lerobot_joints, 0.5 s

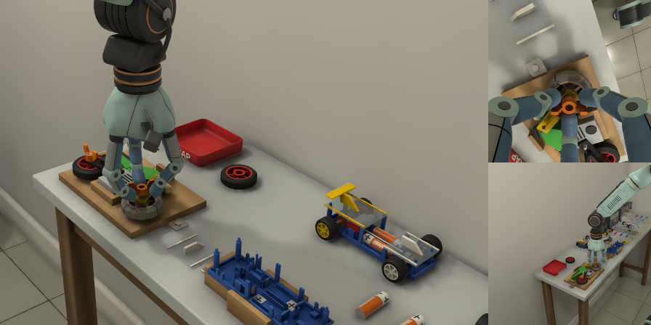R joints -20 14 113 -6 43 -110, 394 144 838, 0 0 -100, -69 72 0, 22, tips 0 -19 146, 17 10 147, -16 9 146. Torso joints 147. Base. Camera 46 -570 1325, 51 70 -49, 82 -57 5
{"j1.pos": -19.7, "j2.pos": 13.8, "j3.pos": 112.6, "j4.pos": -5.7, "j5.pos": 42.8, "j6.pos": -110.4, "grip.pos": 16, "thumb_x.pos": 0.0, "thumb_y.pos": -19.0, "thumb_z.pos": 146.2, "index_x.pos": 16.8, "index_y.pos": 9.9, "index_z.pos": 146.6, "middle_x.pos": -16.3, "middle_y.pos": 9.3, "middle_z.pos": 146.4, "t1.pos": 146.9, "forward.pos": 0.0, "left.pos": 0.0, "turn_left.pos": 0.0}

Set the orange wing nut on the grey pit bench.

{"j1.pos": -19.7, "j2.pos": 13.8, "j3.pos": 112.6, "j4.pos": -5.7, "j5.pos": 42.8, "j6.pos": -110.5, "grip.pos": 7, "thumb_x.pos": 0.0, "thumb_y.pos": -12.3, "thumb_z.pos": 146.3, "index_x.pos": 9.5, "index_y.pos": 5.1, "index_z.pos": 146.9, "middle_x.pos": -13.2, "middle_y.pos": 8.2, "middle_z.pos": 146.7, "t1.pos": 146.9, "forward.pos": -0.1, "left.pos": 0.0, "turn_left.pos": 0.0}
